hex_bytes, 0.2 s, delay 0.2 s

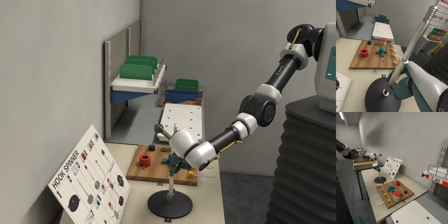R 53 640 1098, -32 93 18, 51 1 86, 10, tips 9 34 124, 25 55 125, 7 62 126, -10 43 56, -22 42 51. Base. Camera 764, 2 35 93, 100 -6 0

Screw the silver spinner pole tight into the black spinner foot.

7AB8028D794384E52FA118297EA8067F98307FF8008008008017F182E8057F981D800800800
